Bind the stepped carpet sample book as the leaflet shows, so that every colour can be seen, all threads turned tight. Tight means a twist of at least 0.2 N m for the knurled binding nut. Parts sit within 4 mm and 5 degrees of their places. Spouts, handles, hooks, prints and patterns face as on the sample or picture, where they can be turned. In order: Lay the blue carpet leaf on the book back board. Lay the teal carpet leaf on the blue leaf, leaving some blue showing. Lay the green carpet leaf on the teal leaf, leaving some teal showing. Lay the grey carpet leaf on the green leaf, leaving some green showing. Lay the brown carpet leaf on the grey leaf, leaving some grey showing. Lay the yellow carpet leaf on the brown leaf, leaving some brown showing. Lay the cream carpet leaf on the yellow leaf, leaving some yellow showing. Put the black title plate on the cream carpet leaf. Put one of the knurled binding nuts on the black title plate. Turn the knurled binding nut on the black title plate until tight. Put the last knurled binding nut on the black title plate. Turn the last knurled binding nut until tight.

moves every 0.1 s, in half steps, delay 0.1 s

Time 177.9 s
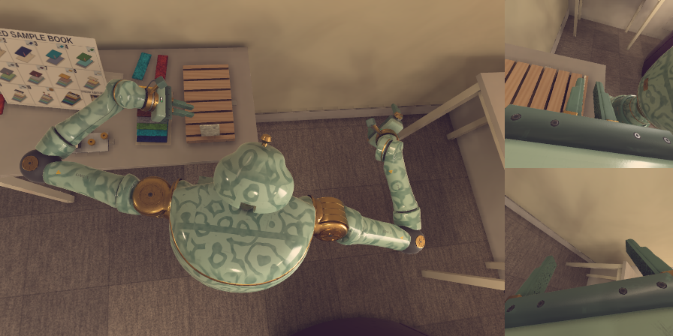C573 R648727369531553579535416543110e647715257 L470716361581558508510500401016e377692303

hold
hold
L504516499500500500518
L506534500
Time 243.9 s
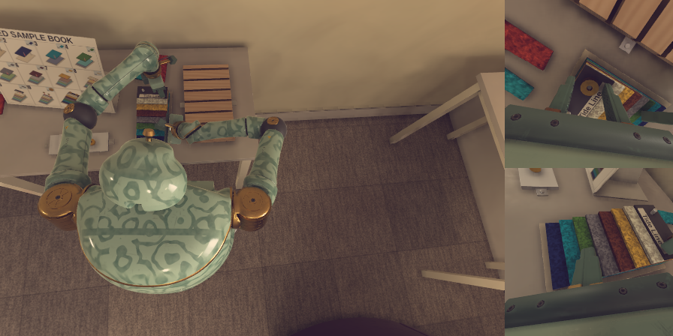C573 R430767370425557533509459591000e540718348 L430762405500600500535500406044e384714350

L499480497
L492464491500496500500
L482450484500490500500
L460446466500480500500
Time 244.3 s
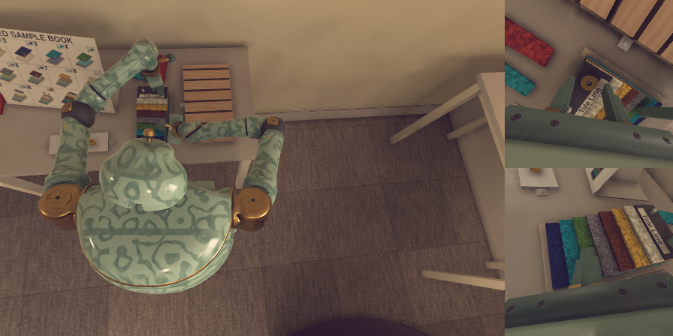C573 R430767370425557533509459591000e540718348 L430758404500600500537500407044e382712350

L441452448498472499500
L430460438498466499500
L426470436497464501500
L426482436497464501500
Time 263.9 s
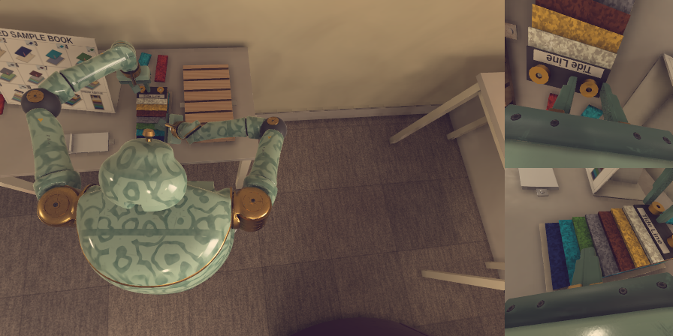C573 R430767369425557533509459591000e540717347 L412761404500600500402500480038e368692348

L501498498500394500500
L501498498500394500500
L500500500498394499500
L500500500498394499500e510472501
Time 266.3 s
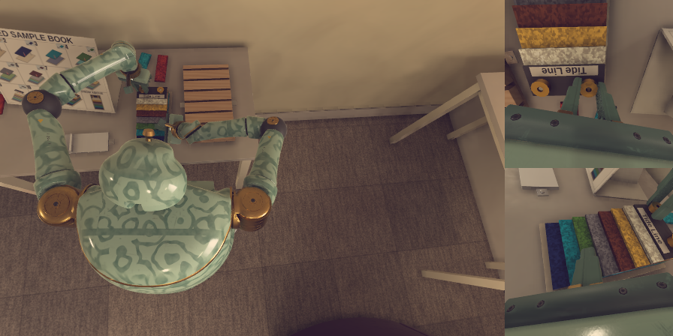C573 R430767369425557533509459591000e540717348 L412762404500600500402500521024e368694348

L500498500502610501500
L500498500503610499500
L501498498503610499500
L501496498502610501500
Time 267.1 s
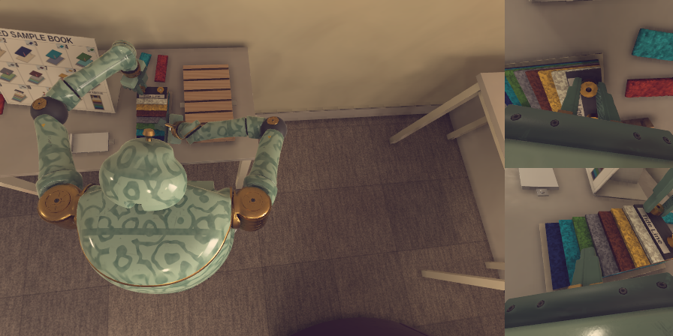C573 R430767369425557533509459591000e540717348 L412762404500600499539501592024e368703348

L501498498503610499500
L501498498503610499500
L501498498503610499500
L501498498503610499500
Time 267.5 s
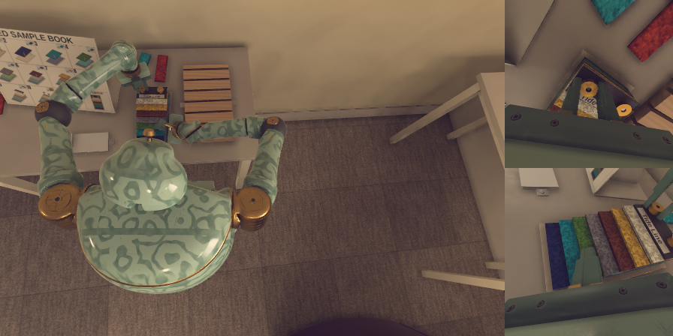C573 R430767369425557533509459591000e540718348 L412762404500600499594501534024e368707347

L501498498503610499500
L501498498503610499500
L501498498503610499500
L501498498502610501500
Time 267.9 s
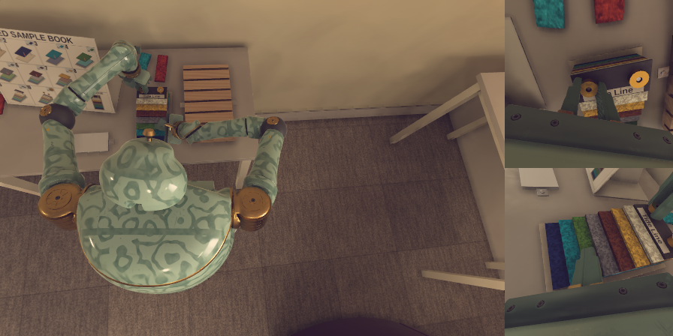C573 R430767369425557533509459591000e540718348 L412762404500600500588500453024e369711347

L499498497502610501500e503508499
L499498497502602501500
L498498499502564501500
L500498500500524500500
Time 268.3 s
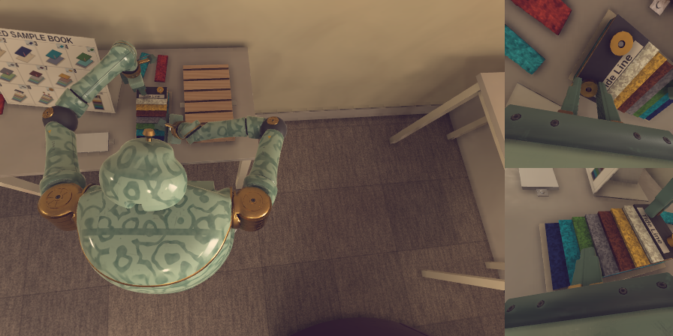C573 R430767369425557533509459591000e540717348 L412762404500600500532500405024e370714346

hold
hold
L500498500500476500514
L500498500500450500500
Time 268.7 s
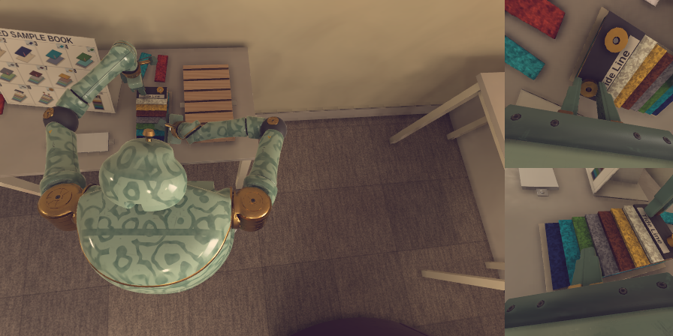C573 R430767369425557533509459591000e540718348 L412762404500600500530500404029e370714346

L501498498500426500500
L501498498498406499500
L500498500498394499500
L500500500498392499500
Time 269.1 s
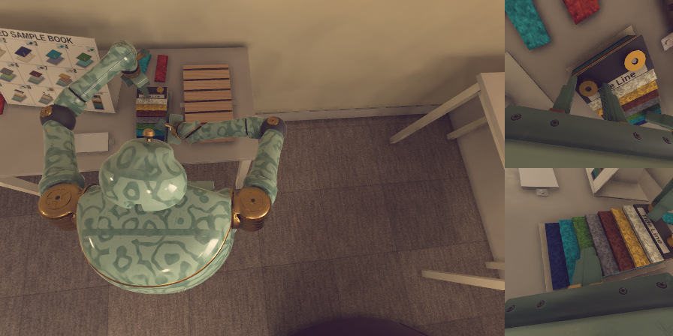C573 R430767369425557533509459591000e540718348 L412761404500600500579500438038e369712346

L500500500498394499500
L501500498498394499500
L501498498497392501500
L500498500497392501500
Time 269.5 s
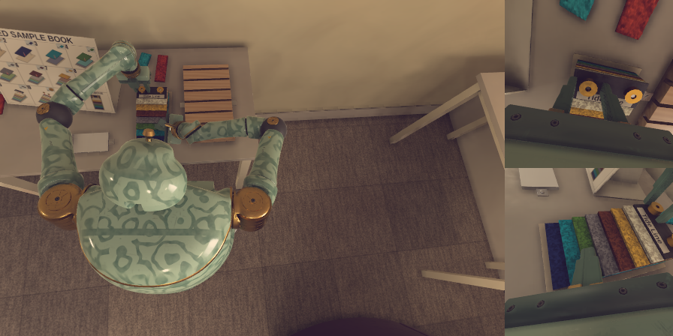C573 R430767369425557533509459591000e540718348 L412762404500600500599500515038e368709347

L500500500500394500500
L501498498500394500500
L501498498498394499500
L500498500498392499500
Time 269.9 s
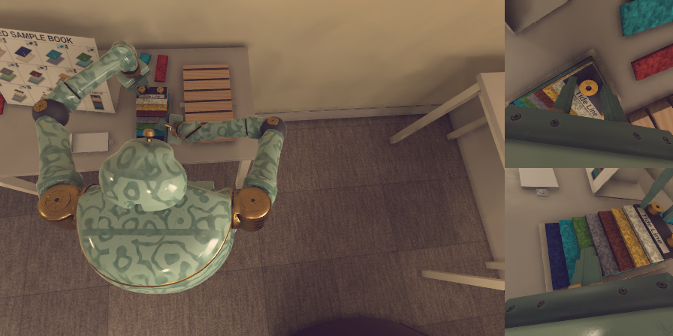C573 R430767369425557533509459591000e540718348 L412761404500600500558500581038e368705347

L498500499498392499500
L500500500498394499500
L500500500498394499500
L500498500497392501500e501474503
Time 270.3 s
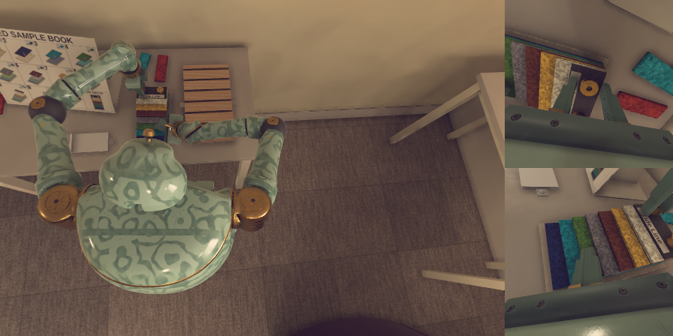C573 R430767369425557533509459591000e540718348 L412762404500600500481500598038e367702347

L500498500497392501500
L500498500498394499500
L501500498500394500500
L501500498498394499500
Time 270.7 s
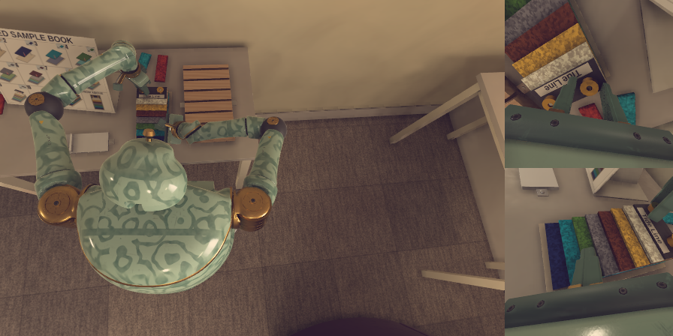C573 R430767369425557533509459591000e540718348 L412761404500600500416500554038e368697348

L500498500498394499500
L500498500498392499500
L501498498500392500500
L501500498500394500500
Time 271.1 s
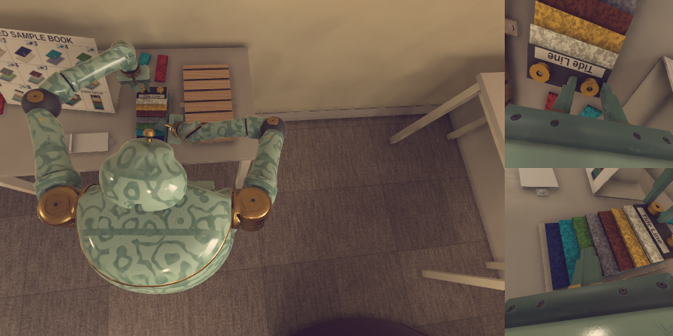C573 R430767369425557533509459591000e540718348 L412761404500600500403500476038e368693348

L500500500498394499500e508474502
L500500500498394499500
L500498500498394499500
L501498498498392499500
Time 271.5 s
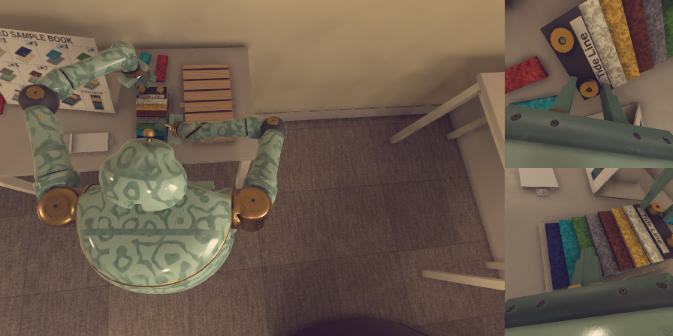C573 R430767369425557533509459591000e540718348 L412762404500600500449500414038e369688349

L500500500500392500500
L500500500499402502500
L500498500500438500500
L500498500500478500500
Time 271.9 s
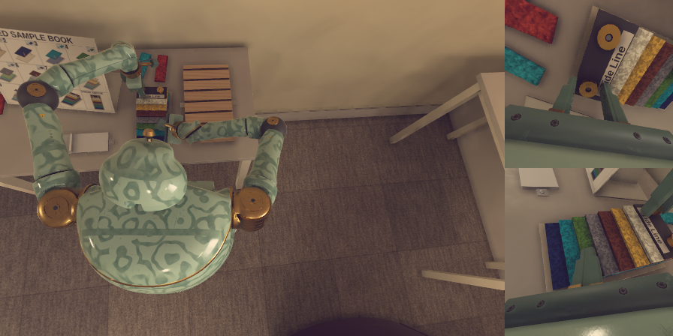C573 R430767369425557533509459591000e540718348 L412762404500600500521500402038e371683349

hold
hold
L501500498500500500462
hold
hold
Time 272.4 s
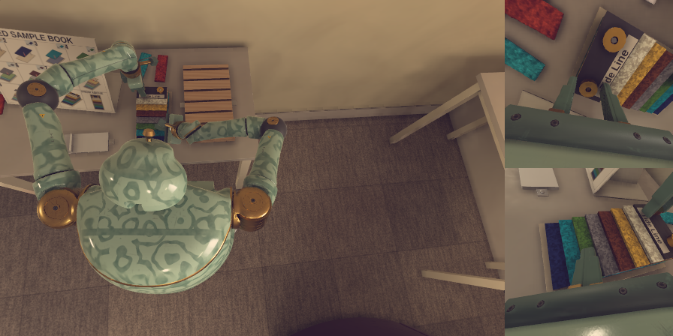C573 R430767369425557533509459591000e540718348 L412761404500600500525500403027e372683349

L501498498
L501498498500508500500
L501498498500544500500
L501498498500582500500
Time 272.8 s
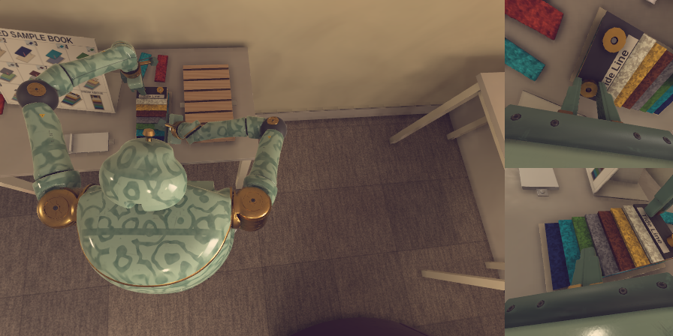C573 R430767369425557533509459591000e540718348 L412761404500600500523500403024e371683349

L500498500500600500500
L500498500500604500500e494516498
L500498500503604499500
L500498500503604499500
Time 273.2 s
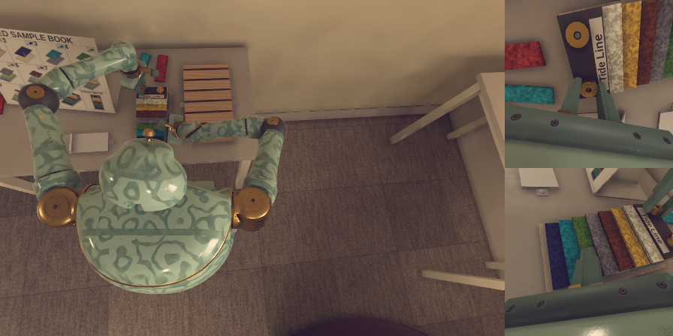C573 R430767369425557533509459591000e540717348 L412762404500600500456500410024e370687349

L499498502503604499500
L501498503503604499500
L501498503503602499500
L501498503503602499500
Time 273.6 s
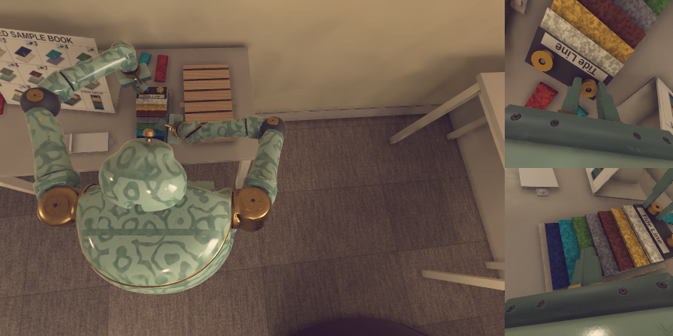C573 R430767369425557533509459591000e540717348 L412762404500600500405500468024e368692348

L502498501503604499500
L502498501503604499500
L502498501503604499500e498512499
L502498501503604499500
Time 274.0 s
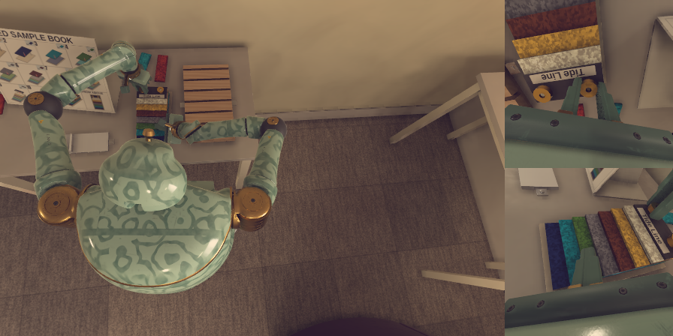C573 R430767370425557533509459591000e540717348 L412762404500600500410500543024e367696348

L502498501503604499500
L502498501503604499500
L503498499503604499500
L503498499502604501500
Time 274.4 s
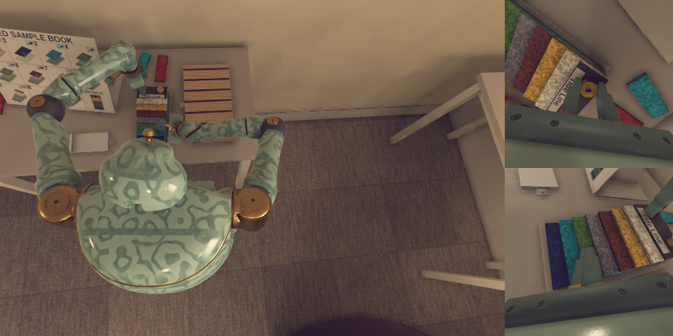C573 R430767370425557533509459591000e540717348 L412762404500600500467500594024e367700348

L503498499502604501500
L503498497503604499500
L503498497503604499500
L503498497503604499500
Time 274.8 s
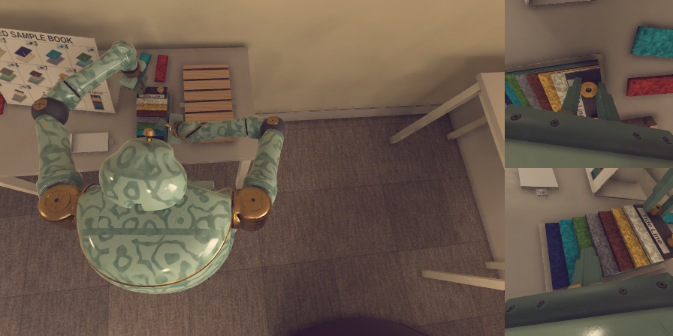C573 R430767370425557533509459591000e540717348 L412762404500600500543501590024e368704347

L503498497503604499500
L503498497501604498500e501510498
L501498496501604498500
L501498496503604499500
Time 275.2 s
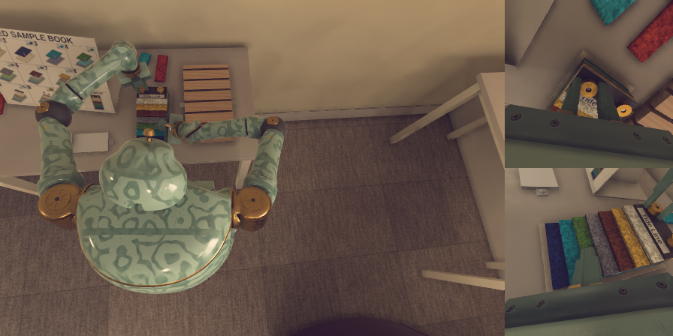C573 R430767370425557533509459591000e540718348 L412762404500600500594500534024e368707347

L501498496503604499500
L501498496500604500500
L501498496500604500500
L501498498502604501500
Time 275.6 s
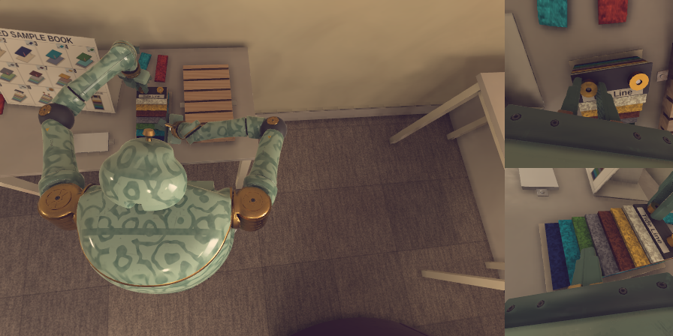C573 R430767369425557533509459591000e540718348 L412762404500600500591500458024e369711346

L501498498502604501500
L501498498502598501500
L501498498502560501500
L500498500502522501500
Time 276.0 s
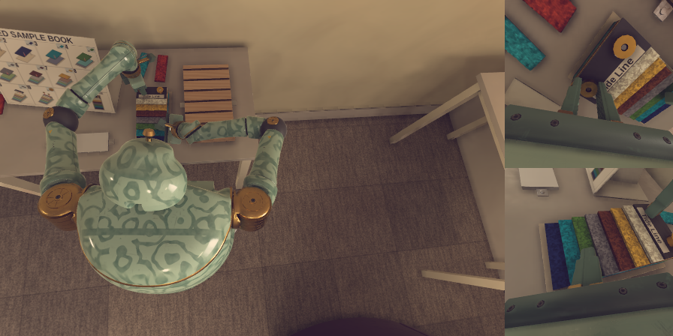C573 R430767369425557533509459591000e540718348 L412762404500600500536500407024e370714346

hold
hold
hold
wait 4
L499498502500476500514
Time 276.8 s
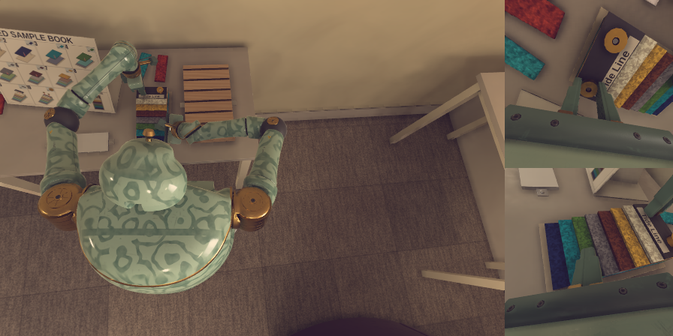C573 R430767369425557533509459591000e540718348 L412762404500600500527500404024e371715346

L499498502500450500500
L500498500500424500500
L501500498500404500500
L501498498498394499500
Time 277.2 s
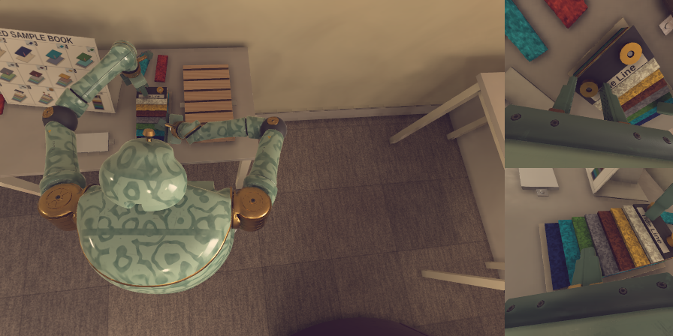C573 R430767369425557533509459591000e540718348 L412762404500600500565500424038e370713346

L501498498498392499500
L500500500498392499500
L500500500500392500500
L500500500500392500500
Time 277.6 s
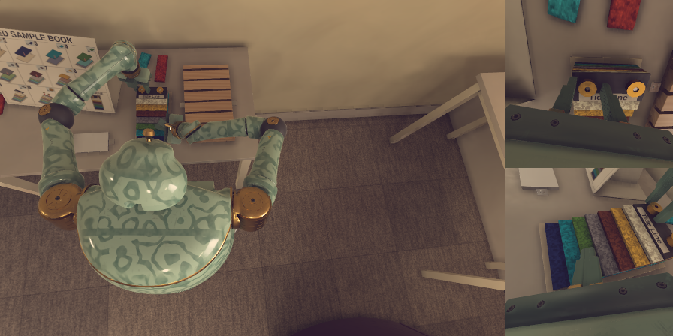C573 R430767369425557533509459591000e540718348 L412762404500600500600500495038e369710347

L501498498498392499500
L501498498498392499500
L500498500497392501500e499476504
L500498500498392499500
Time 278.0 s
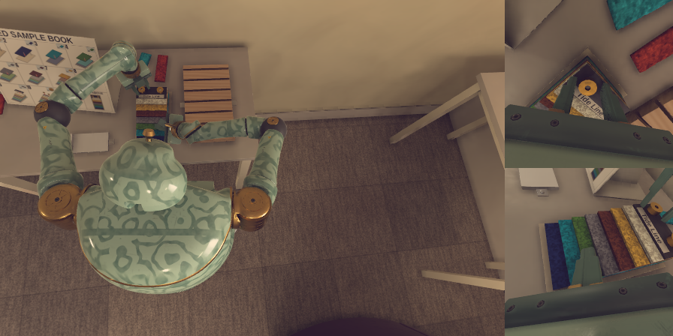C573 R430767369425557533509459591000e540718348 L412762404500600500572500570038e368707347

L500500500498392499500
L500500500498394499500
L500498500498394499500
L501498498498392499500
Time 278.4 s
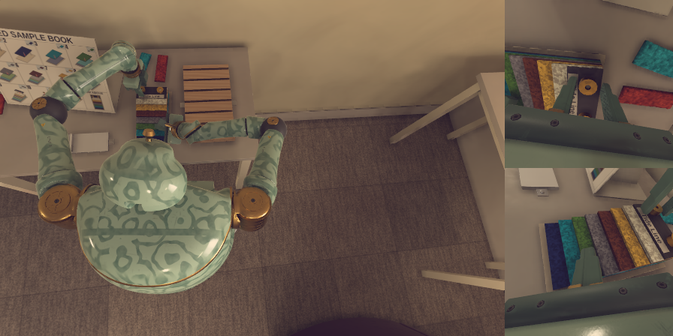C573 R430767369425557533509459591000e540718348 L412762404500600500499500600038e368702348

L501498498498392499500
L500500500497392501500
L500500500497392501500
L501500498500392500500e501474503
